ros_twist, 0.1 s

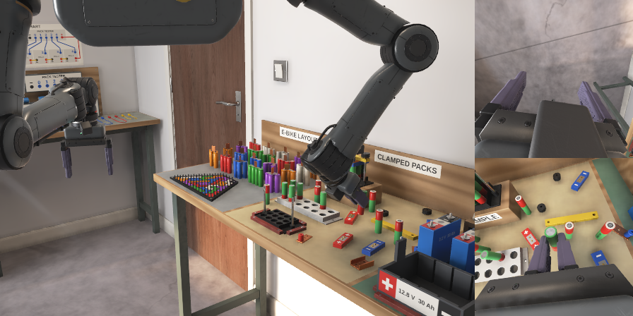R 123 -511 93, 28 -68 -68, -93 -37 -1, 17. L 262 186 184, 0 0 -100, 0 -100 0, 94. Base. Camera -907 2 523, 95 -17 -27, -18 -98 -2

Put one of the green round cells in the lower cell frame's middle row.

right_twist: {linear: {x: -0.055, y: -0.040, z: -0.034}, angular: {x: -0.38, y: -0.10, z: 0.21}}
right_gripper: {position: 0.000}
left_twist: {linear: {x: 0.000, y: 0.000, z: 0.000}, angular: {x: 0.00, y: 0.00, z: 0.00}}
left_gripper: {position: 0.094}
cmd_vel: {linear: {x: 0.000, y: 0.000}, angular: {z: 0.00}}
